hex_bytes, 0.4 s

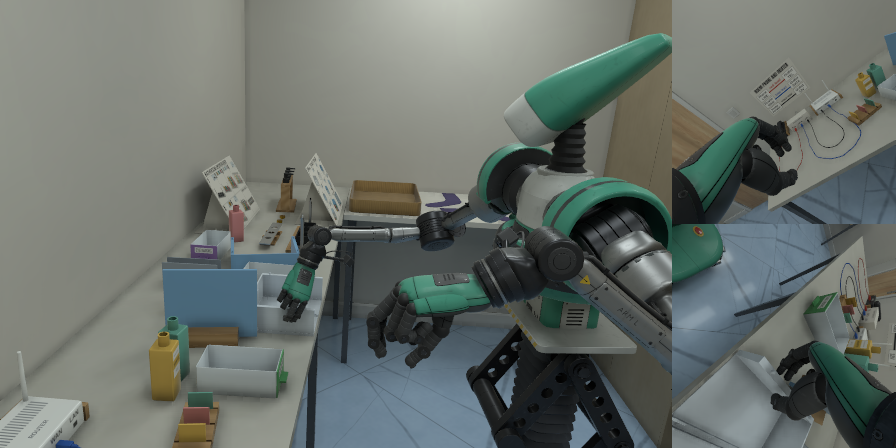R -96 650 1323, -41 86 32, -5 33 -94, 28, tips 15 26 125, 24 69 125, 6 68 126, -10 40 66, -21 39 60. L 92 346 605, -34 94 2, 94 34 -7, 26, tips 15 -26 125, 23 -67 125, 7 -67 125, -10 -41 66, -22 -39 59. Base. Camera 719, 1 29 96, 100 -4 0

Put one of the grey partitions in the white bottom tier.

68B6995537EA81A842C738008267FC8007E08008007E380080080080080A8007FF800800800800800800B9C800800800800800800800800800800800800800800800800800800
